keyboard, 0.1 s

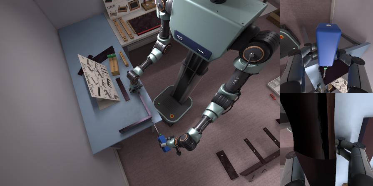R -108 1034 494, 0 100 0, -91 1 -42, 9, tips 0 -15 129, 12 11 130, -12 11 130. L 96 977 49, -48 87 3, -81 -44 -39, 35, tips 0 26 145, 12 -26 146, -12 -26 146. Base. Camera 1043, -7 91 41, 100 7 0

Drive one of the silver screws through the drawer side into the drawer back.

R> a1 r4 s1 x9 L> x15
